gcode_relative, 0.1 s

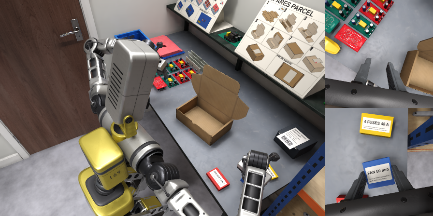R 359 -391 44, 26 1 -97, 2 -100 0, 56. L 395 230 181, 42 2 -91, 21 -98 8, 36. Base. Camera -149 -515 876, 41 57 -71, 80 -60 -3

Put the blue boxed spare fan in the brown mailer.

T1 G91 G1 X-0.3 Y0.3 Z0.1 A0.0 B0.0 C0.0 S46.1
